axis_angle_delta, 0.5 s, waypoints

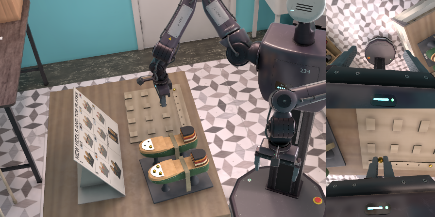R 190 -537 964, 0 0 -100, -75 -66 0, 12. L 511 34 1109, 0 0 -100, 0 -100 0, 110. Base. Camera 1447 171 2241, -64 -36 -67, -43 90 -8

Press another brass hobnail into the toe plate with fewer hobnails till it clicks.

right position: 18.6 3.2 3.5; rotation: 0.21 -0.98 0.02 0.2; gripper: 0.0
left position: 0.0 0.0 0.0; rotation: -0.94 -0.31 0.10 0.1
base: 0.0 0.0 0.0
